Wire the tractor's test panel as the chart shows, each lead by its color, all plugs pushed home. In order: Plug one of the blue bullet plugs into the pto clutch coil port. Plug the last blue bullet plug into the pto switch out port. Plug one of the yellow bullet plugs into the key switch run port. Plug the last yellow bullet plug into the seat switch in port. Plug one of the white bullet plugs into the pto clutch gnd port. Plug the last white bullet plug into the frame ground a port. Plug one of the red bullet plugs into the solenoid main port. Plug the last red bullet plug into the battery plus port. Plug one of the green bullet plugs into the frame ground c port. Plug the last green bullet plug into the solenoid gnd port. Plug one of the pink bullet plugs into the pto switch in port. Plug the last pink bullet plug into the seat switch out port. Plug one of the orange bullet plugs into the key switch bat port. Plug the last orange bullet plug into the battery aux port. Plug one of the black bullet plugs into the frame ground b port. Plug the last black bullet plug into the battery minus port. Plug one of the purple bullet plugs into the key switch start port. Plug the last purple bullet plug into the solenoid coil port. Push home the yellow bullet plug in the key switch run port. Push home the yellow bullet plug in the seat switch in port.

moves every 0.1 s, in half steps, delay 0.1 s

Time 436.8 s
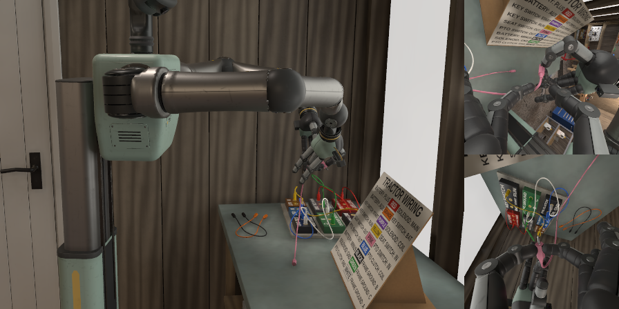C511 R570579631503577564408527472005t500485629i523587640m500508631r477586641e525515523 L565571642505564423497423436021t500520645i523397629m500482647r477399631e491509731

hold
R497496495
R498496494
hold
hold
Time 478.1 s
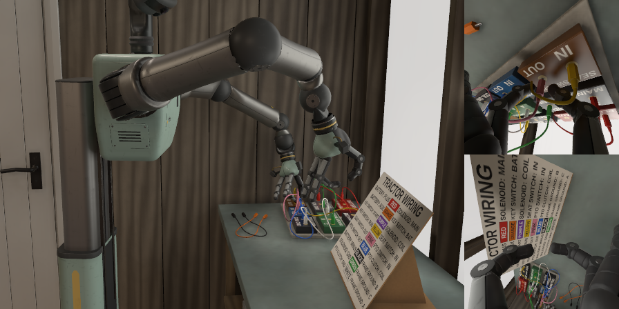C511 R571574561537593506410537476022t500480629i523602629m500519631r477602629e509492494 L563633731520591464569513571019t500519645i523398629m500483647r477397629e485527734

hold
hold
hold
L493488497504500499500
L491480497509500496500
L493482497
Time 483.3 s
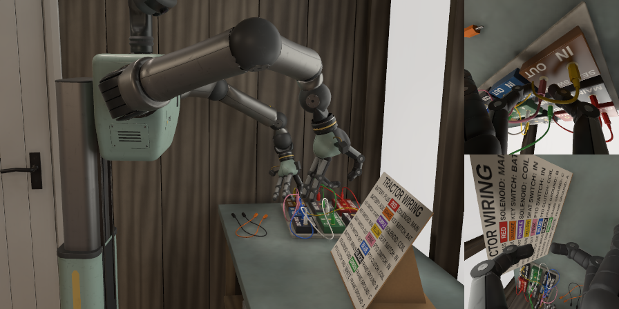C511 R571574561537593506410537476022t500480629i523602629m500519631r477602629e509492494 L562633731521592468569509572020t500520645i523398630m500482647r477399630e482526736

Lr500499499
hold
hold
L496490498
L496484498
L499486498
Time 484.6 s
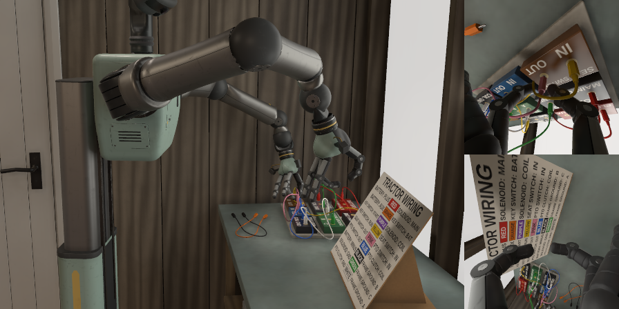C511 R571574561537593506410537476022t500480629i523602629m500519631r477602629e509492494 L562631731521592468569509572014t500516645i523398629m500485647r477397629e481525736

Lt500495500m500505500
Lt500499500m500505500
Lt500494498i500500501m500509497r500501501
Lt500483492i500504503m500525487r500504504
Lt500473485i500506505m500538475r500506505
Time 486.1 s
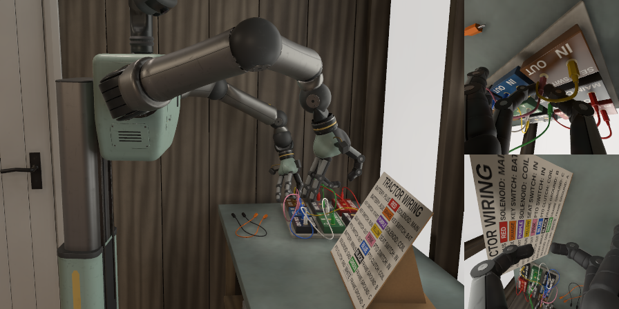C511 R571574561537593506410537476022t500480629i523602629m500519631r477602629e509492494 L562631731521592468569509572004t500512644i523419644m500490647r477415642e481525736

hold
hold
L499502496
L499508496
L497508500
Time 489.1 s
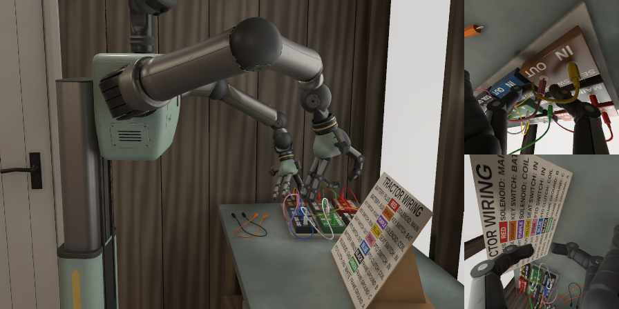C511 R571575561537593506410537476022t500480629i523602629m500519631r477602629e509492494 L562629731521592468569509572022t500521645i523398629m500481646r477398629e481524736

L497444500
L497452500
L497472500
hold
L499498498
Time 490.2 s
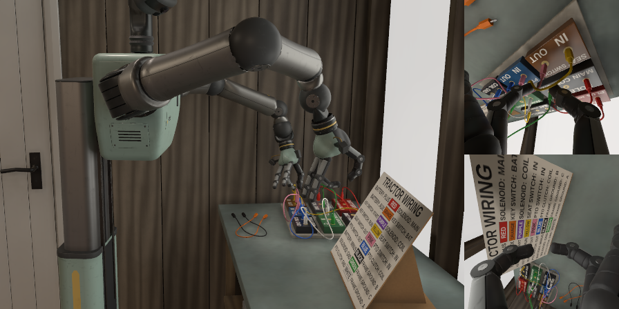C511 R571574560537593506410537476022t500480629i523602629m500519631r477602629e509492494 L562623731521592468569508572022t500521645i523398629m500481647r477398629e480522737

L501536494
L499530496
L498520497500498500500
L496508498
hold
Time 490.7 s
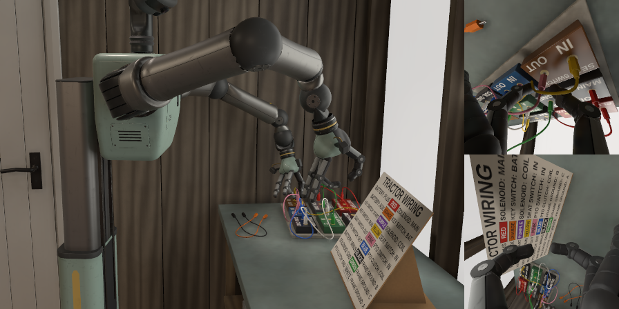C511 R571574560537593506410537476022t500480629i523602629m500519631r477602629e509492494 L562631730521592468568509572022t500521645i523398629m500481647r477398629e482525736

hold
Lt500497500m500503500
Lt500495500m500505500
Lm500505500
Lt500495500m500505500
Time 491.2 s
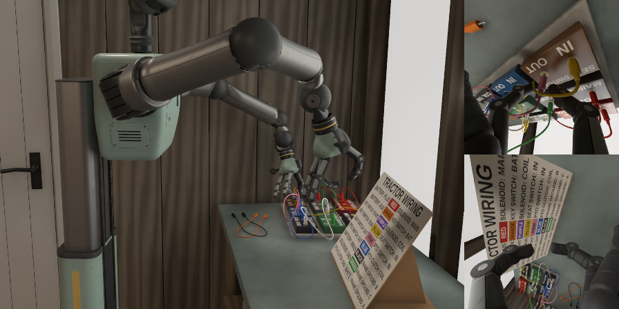C511 R571574560537593506410537476022t500480629i523602629m500519631r477602629e509492494 L562631730521592468568509572015t500517645i523398629m500485647r477398629e482525736

Lt500495500m500505500
Lt500495500m500505500
Lt500498500m500506500
Lt500490496i500502502m500517493r500502502
Lt500479489i500505504m500532481r500504504
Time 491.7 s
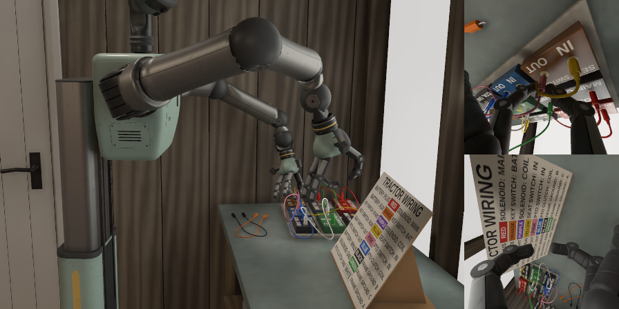C511 R571574560537593506410537476022t500480629i523602629m500519631r477602629e509492494 L562631730521592468569509572007t500514645i523398629m500489648r477398629e482525736

Lt500470483i500506505m500542470r500506505
Li500506505r500506505
Lt500472484i500506505m500540471r500506505
Li500507505r500506505
Li500507505r500507505
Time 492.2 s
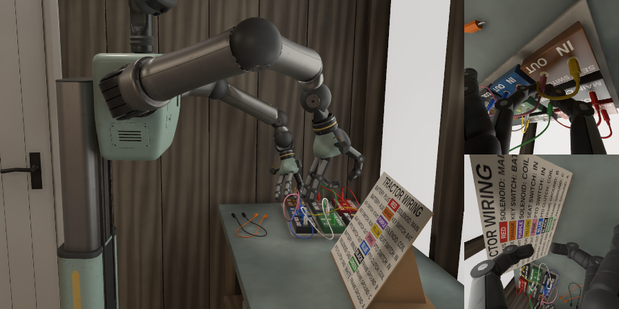C511 R571574560537593506410537476022t500480629i523602629m500519631r477602629e509492494 L562631730521592468568509572004t500512644i523407637m500490647r477405636e482525736

Li500507504
L497496500i500507504
L494496502i500507504r500504502
L492496503i500507504r500505503
hold
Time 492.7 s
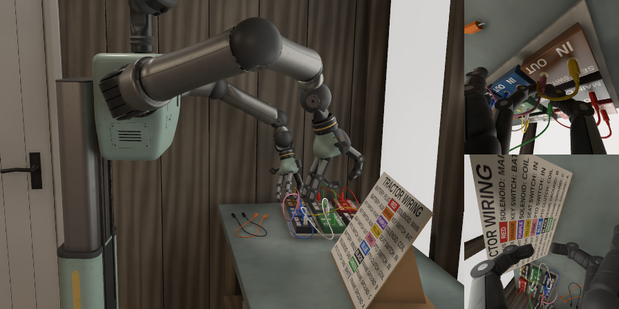C511 R571574560537593506410537476022t500480629i523602629m500519631r477602629e509492494 L562631731521592468569509572004t500512644i523418643m500490647r477414642e482525736

L497496500i500504502r500505502
hold
hold
L499506498496500501500i500502501r500504502
L500512500492500503500
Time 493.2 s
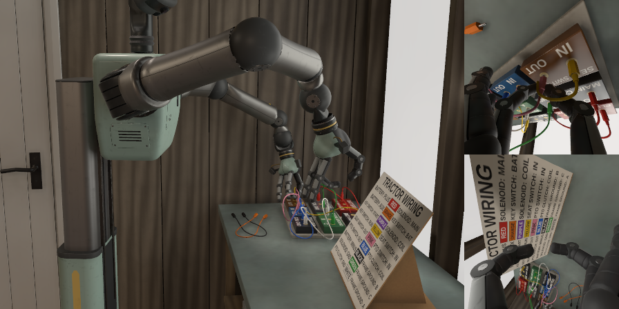C511 R571574560537593506410537476022t500480629i523602629m500519631r477602629e509492494 L562631731521592467569510572004t500512644i523421645m500490647r477419644e482525736

L500512503
L495508503498500501500
hold
L493508500
L494518499
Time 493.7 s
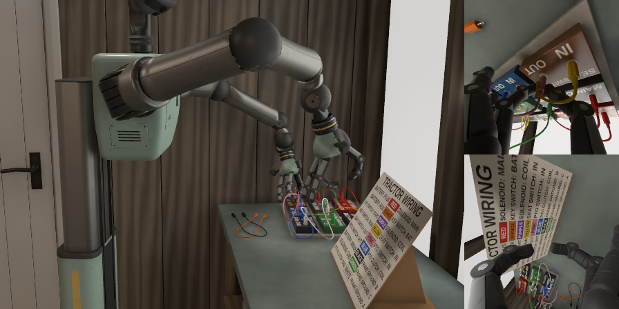C511 R571574560537593506410537476022t500480629i523602629m500519631r477602629e509492494 L563632731521591464569512572004t500511644i523422645m500490647r477422645e484526735

L494528499
L493526500
L493516500
L493506500
L491496501
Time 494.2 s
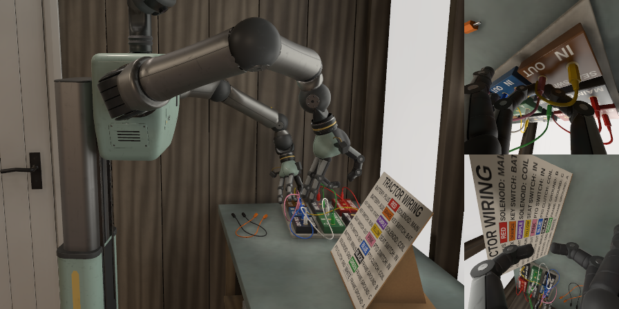C511 R571574560537593506410537476022t500480629i523602629m500519631r477602629e509492494 L563633731521591464569512572004t500511643i523422645m500489647r477422645e485527734

L493496500
L493496500
hold
hold
Lm500541472
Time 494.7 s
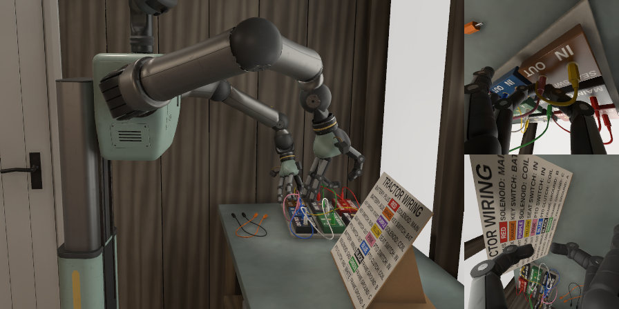C511 R571574560537593506410537476022t500480629i523602629m500519631r477602629e509492494 L563633731521591465569512572004t500511644i523422645m500489647r477422645e484527735

Lt500482491i500494497m500531481r500494497
Lt500497498i500483490m500510494r500486492
Lt500508501i500482489m500494499r500477485
Lt500509501m500492500
Lt500509501i500489491m500492500
Lt500505501r500495496
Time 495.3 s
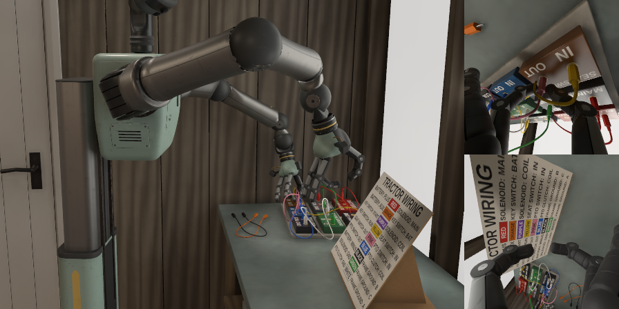C511 R571574561537593506410537476022t500480629i523602629m500519631r477602629e509492494 L562633731520591465568513572019t500519645i523403634m500483646r477400631e484527735

Lt500502500m500498500
L498492497i500497498m500500501
L494468502m500501500
L486436508m500501500
L481402508
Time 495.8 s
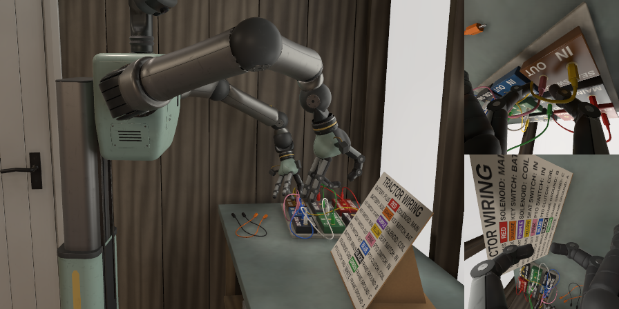C511 R571575560537593506410537476022t500480629i523602629m500519631r477602629e509492494 L561626732521591465568512572022t500521645i523397629m500481647r477397629e481524737

L478382503
L481374484502500503500
L486374463505500504500t500499500
L492376447508500504500e487468502
L494384436508500504500e499468498
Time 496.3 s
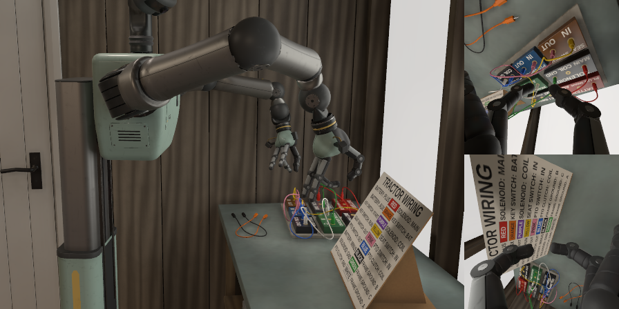C511 R571574560537593506410537476022t500480629i523602629m500519631r477602629e509492494 L557597728520592468568511573022t500520645i523397629m500481647r477397629e470515741

L499386428508500504500
L497392422509500506500
L497404412509500506500e535450483
L496420400511500505500e536432478
L496440386512500506500e540422470
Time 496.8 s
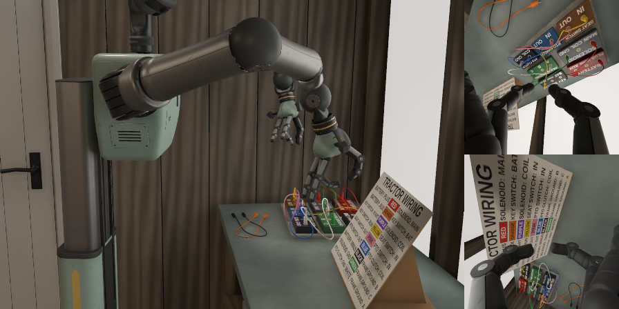C511 R571574561537593506410537476022t500480629i523602629m500519631r477602629e509492494 L557570708517596476567507574021t500520645i523397629m500481647r477397629e474504738

L495462377512500506500e549424461
L496480371511500505500e558436454
L495494370511500505500e566446447
L495498367511500505500e571442434
L497498366509500503500e572438421
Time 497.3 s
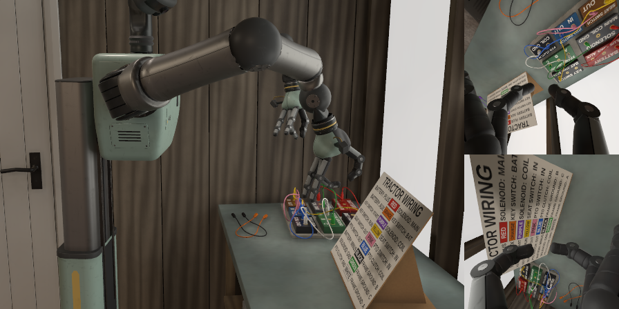C511 R571574560537593506410537476022t500480629i523602629m500519631r477602629e509492494 L556563675512598487567501574021t500520645i523397629m500481647r477397629e490486725

L495498367508500504500e573448413
L495498367508500504500e575460404
L495498367507500503500e572470396
L496498371506498501500e563476395
L495498399504500502500
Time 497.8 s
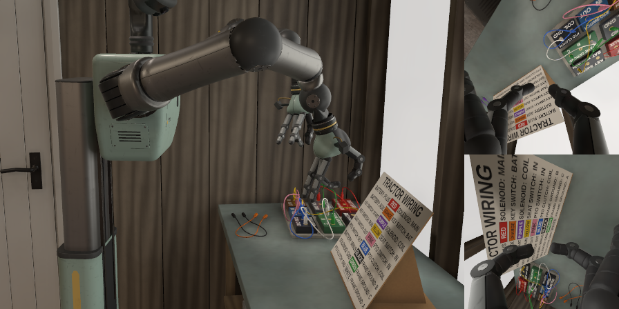C511 R571575560537593506410537476022t500480629i523602629m500519631r477602629e509492494 L556563639509600496566497575021t500520645i523397629m500481647r477397629e508475698

L495498433
L495498469500500500500
L497498492
hold
hold
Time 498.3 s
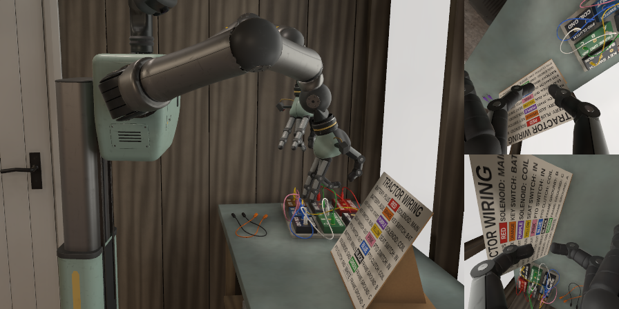C511 R571574560537593506410537476022t500480629i523602629m500519631r477602629e509492494 L555563626508600498566496575021t500520645i523397629m500481647r477397629e512474690

hold
hold
L498500501
hold
L497500502
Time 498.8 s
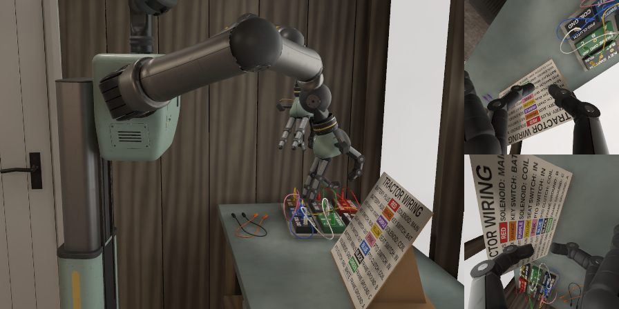C511 R571574560537593506410537476022t500480629i523602629m500519631r477602629e509492494 L556563627508600498566496575021t500520645i523397629m500481647r477397629e512474690

hold
hold
hold
B500500502
B500499507
B499499515
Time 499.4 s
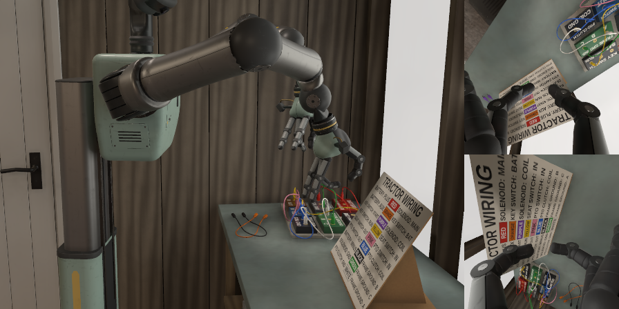C511 R571574561537593506410537476022t500480629i523602629m500519631r477602629e510492495 L555563627508600498566496575021t500520645i523397629m500481647r477397629e511474691

B499498524
B499498532
B499497540
B498497547
B498496554
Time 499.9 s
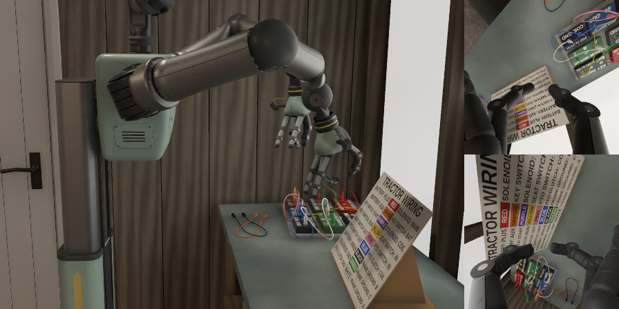C511 R574574577536593511414537466022t500480629i523602629m500519631r477602629e522492505 L551563641508600499557496582021t500520645i523397629m500481647r477397629e498474700

B498495560
B498495566
B498495571
B498494575
B498494578
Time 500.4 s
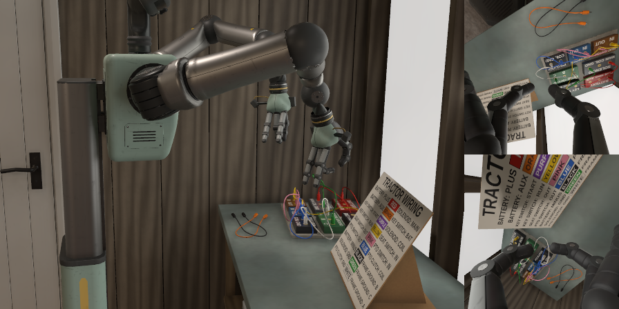C511 R574574611532593519425537446022t500480629i523602629m500519631r477602629e541492530 L536563668508600501535496594021t500520645i523397629m500481647r477397629e469474713

B498494581
B497494582
B497494583
B498494582
B498494579
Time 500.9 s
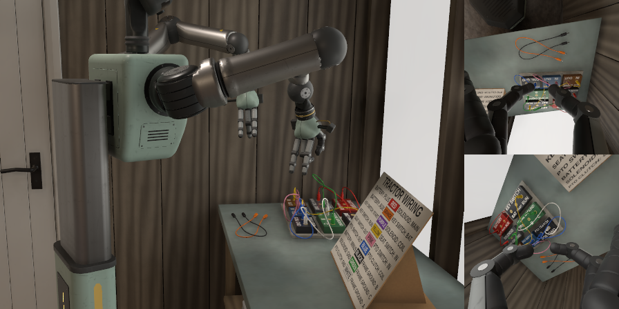C511 R562574653525593528445537425022t500480629i523602629m500519631r477602629e556492566 L508563695508600503505496600021t500520645i523397629m500481647r477397629e431474718

B497494578
B497494576
B498495570
B498495566
B498495561
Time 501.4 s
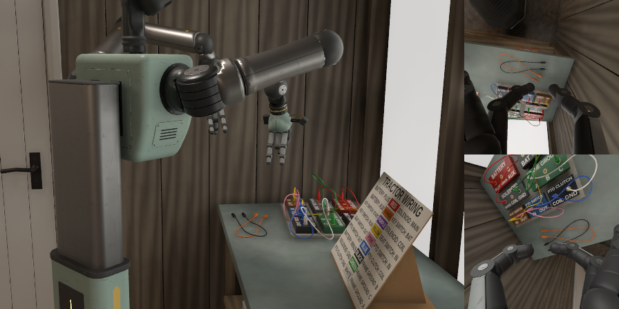C511 R540574686516593533468537413022t500480629i523602629m500519631r477602629e559492600 L477563712507600505477496597021t500520645i523397629m500481647r477397629e397474712

B498496554
B499497548
B499497540
B499497533
B499498524
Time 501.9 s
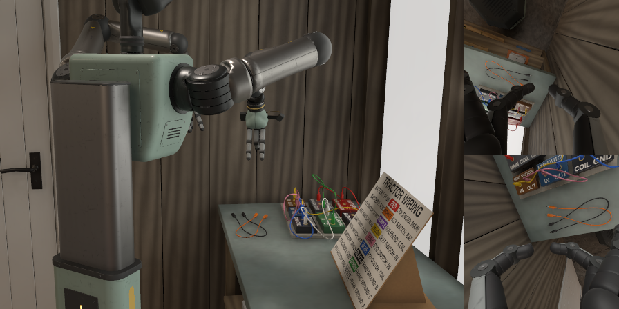C511 R521574704510593536485537408022t500480629i523602629m500519631r477602629e556492621 L455563717506600507459496591021t500520645i523397629m500481647r477397629e377474704

B500499516
hold
hold
hold
hold
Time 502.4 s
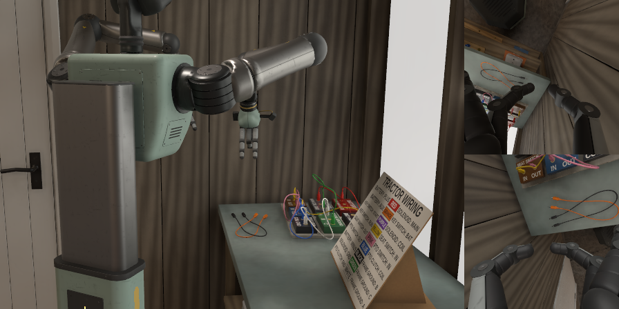C511 R517574707508593536488537408022t500480629i523602629m500519631r477602629e555492625 L450563718505600507456496590021t500520645i523397629m500481647r477397629e374474702

hold
hold
hold
R501518509497490495500
R506538523492478491500
R507554531485464486500
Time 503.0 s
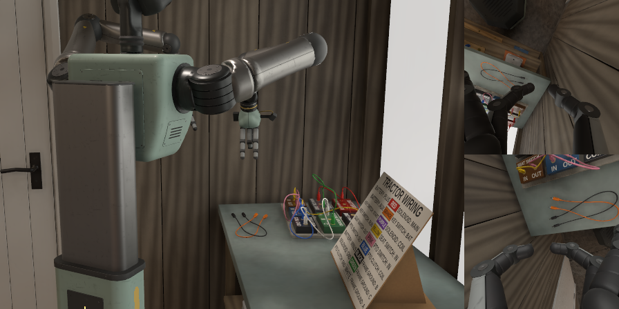C511 R518579709508594534497534406022t500480629i523602629m500519631r477602629e554493628 L450563718505600507456496590021t500520645i523397629m500481647r477397629e375474702

R506560537482454481500
R506562537479448480500
R507556534477444482500
R507556527476442483500
R504558524477442484500
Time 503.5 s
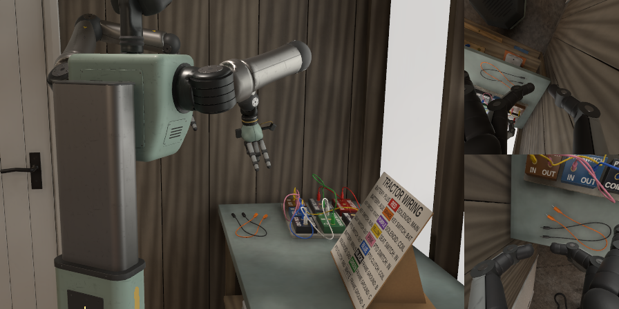C511 R520594718511597520542514410022t500480629i523602629m500519631r477602629e541499643 L450563718505600507456496590021t500520645i523397629m500481647r477397629e375474702

R504558519476442487500
R504560517478440489500
R504564512477440492500
R501566509475444493500e439562542
R499574506477446494500e435584540
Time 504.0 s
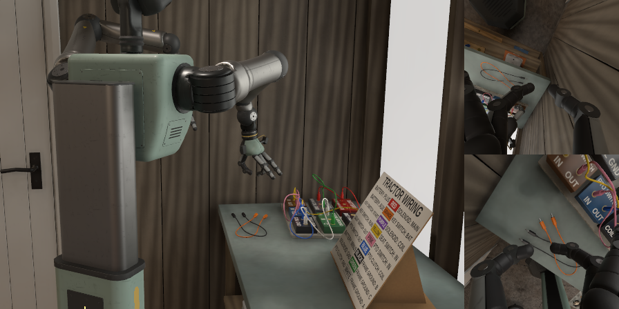C511 R521611723513599505583491445022t500480629i523602629m500519631r477602629e525509655 L450563718505600507456496590021t500520645i523397629m500481647r477397629e374474702

R499578498479452498500e437586532
R499568496486468498500e447574518
R499550496496484498500e468552510
R499526496e485526506
hold
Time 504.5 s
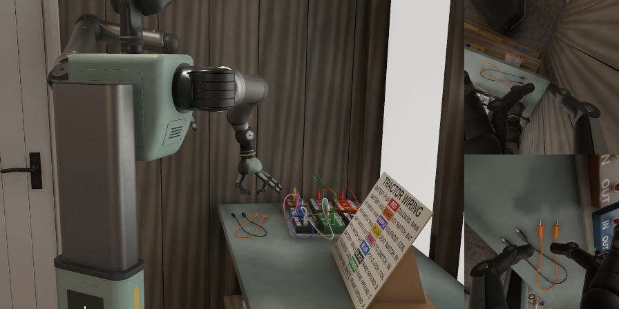C511 R521629724515599496595484475022t500480629i523602629m500519631r477602629e515524660 L450563718505600507456496590021t500520645i523397629m500481647r477397629e374474702

R499498496500500500500
R500496497
hold
R500500497500502500500
R503512493500508500500
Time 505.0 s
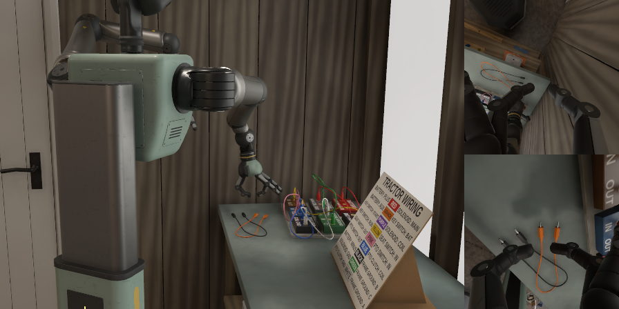C511 R521629724515599496595484475022t500480629i523602629m500519631r477602629e515525660 L450563718505600507456496590021t500520645i523397629m500481647r477397629e374474702

R506526491500516500500
R508540490502528499500
R509548492502536499500
R508556490500532500500
R506556491502524499500
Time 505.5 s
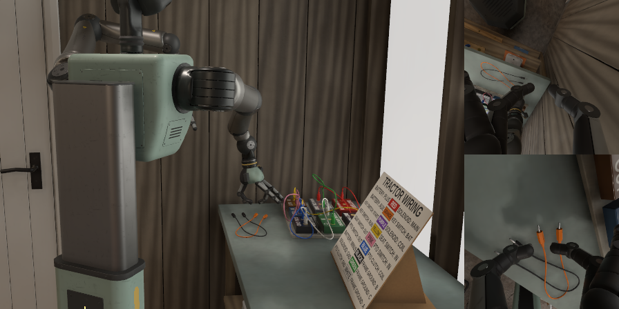C511 R523639723514599492587484454022t500480629i523602629m500519631r477602629e505538660 L450563718505600507456496590021t500520645i523397629m500481647r477397629e374474702

R501542494
R498528494503502500500e484528494
R499514491e503506498
Rt500499501e504500499
hold
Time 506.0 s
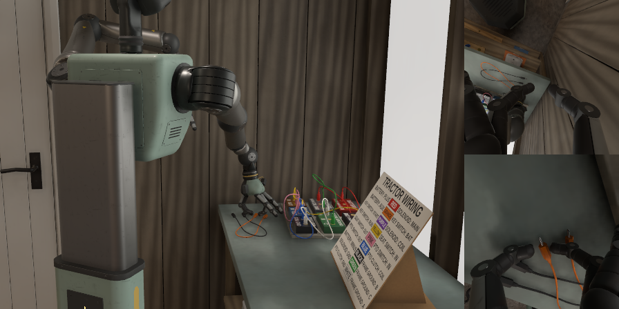C511 R523648723513599492583485447021t500481628i523602629m500519631r477602629e500545659 L450563718505600507456496590021t500520645i523397629m500481647r477397629e374474702

Rt500498502
Rt500500502m500498500
Rt500503502m500494500
hold
Rt500503501m500494499
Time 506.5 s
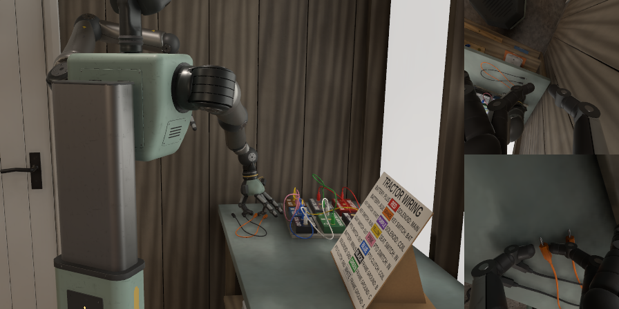C511 R523648723513599492584485447015t500483628i523602629m500515631r477602629e500545659 L450563718505600507456496590021t500520645i523397629m500481647r477397629e375474702

Rt500503501m500494499
hold
Rt500503501m500499500
Rt500499500m500498498r500499501
Rt500500499i500496503m500495497r500496504
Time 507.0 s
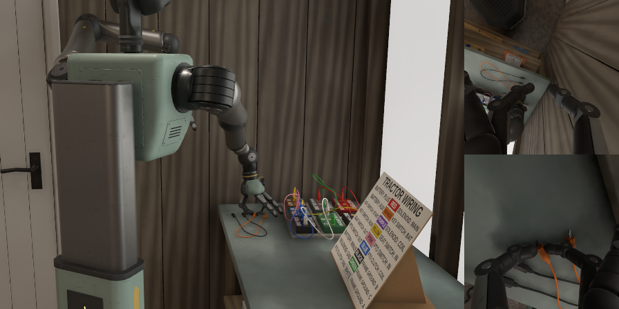C511 R523648723513599492584485447009t500485628i523602629m500512631r477602629e500545659 L450563718505600507456496590021t500520645i523397629m500481647r477397629e375474702

Ri500495505r500494505
R503496491t500501500i500494505m500495498r500494505
R506470491i500494505
R506440491498504501500t500502500i500494504r500495503
R503424491502522513500t500503499i500494504m500497499r500496503
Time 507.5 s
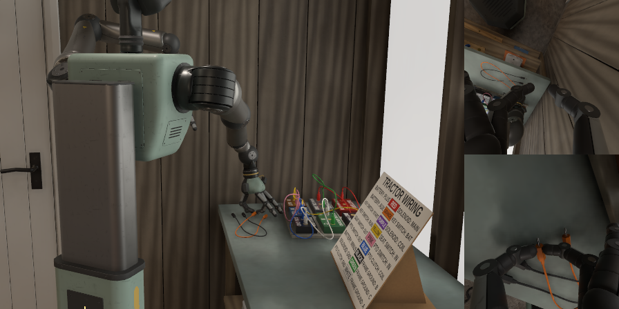C511 R524642723512599492583485446006t500484628i523594636m500509629r477595635e505539660 L450563718505600507456496590021t500520645i523397629m500481647r477397629e375474702

R501426487504540527500t500504499i500494504m500496499r500495504
R505428487505550535500t500505499i500493504m500495498r500493504
R503428481503550539500t500505498i500493504m500493497r500495503
R500406468500550546500t500505498i500493504r500497502
R494384456501546550500i500493504m500492496r500494503
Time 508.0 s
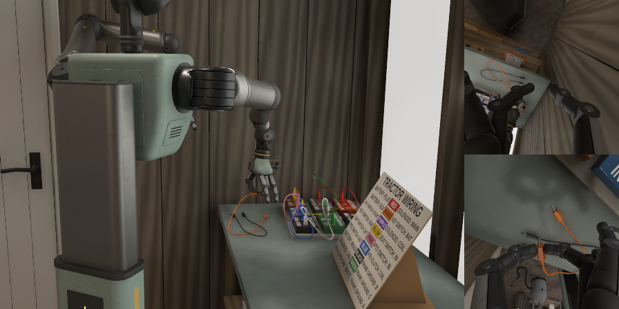C511 R523618719474597498550512414005t500486628i523584642m500509630r477588640e532526652 L450563718505600507456496590021t500520645i523397629m500481647r477397629e374474702

R489372442502534548500i500494503r500494503e624456409
R483374434504516541500r500496502e603450406
R479378432510502532500i500497501r500496502e585458405
R478378430517494527500e573470398
R478380433523490523500m500493497r500496502
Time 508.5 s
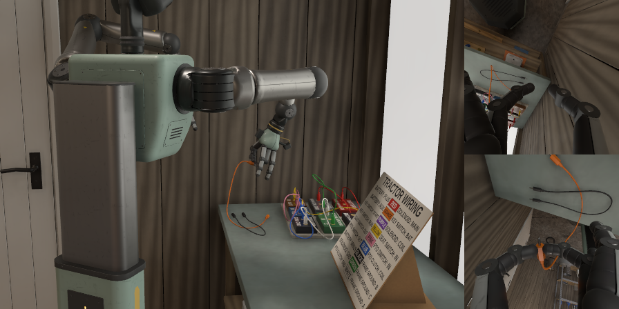C511 R518584702446584511537535414005t500486628i523578645m500509630r477580644e561514623 L450563718505600507456496590021t500520645i523397629m500481647r477397629e374474702

R478380433531488520500
R479380432537488518500m500494497r500498501
R479378432542488515500t500504498
R480374436544490511500
R482370447546494507500t500503498i500501500m500495497
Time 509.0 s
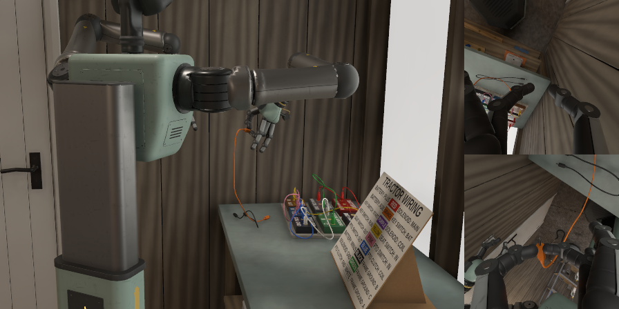C511 R514554687437571532539564434005t500486628i523578645m500509631r477578645e573512590 L450563718505600507456496590021t500520645i523397629m500481647r477397629e374474702

R484366460547496501500i500502499r500501499
R488364472547498497500i500503499r500502498
R492364486547500494500i500503499m500496498r500503498
R494368495545502495500i500503499r500504498
R495394496534502496500i500502499
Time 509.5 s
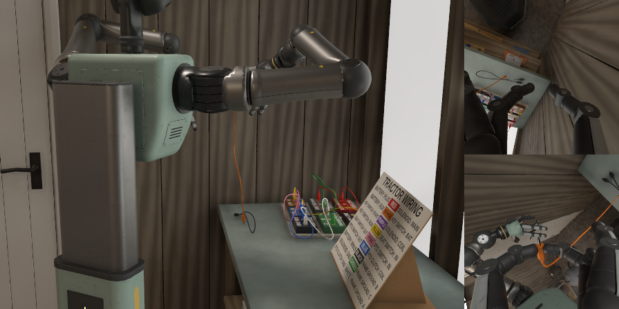C511 R512518681439553559542585467005t500486628i523582644m500509631r477581643e573510570 L450563718505600507456496590021t500520645i523397629m500481647r477397629e375474702

R496430498522500497500
R497466500512500499500
hold
hold
hold
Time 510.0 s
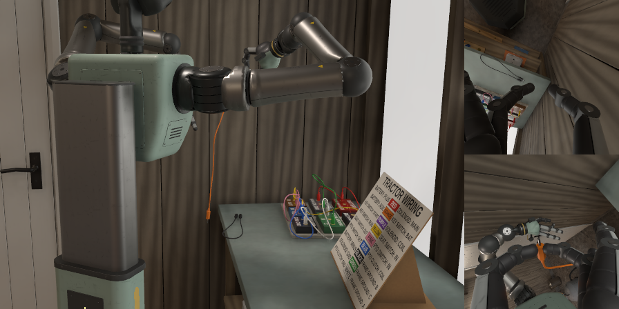C511 R512509681440547564543587476005t500486628i523583643m500509631r477582643e573509568 L450563718505600507456496590021t500520645i523397629m500481647r477397629e375474702

hold
hold
R494498499
R490498500
hold
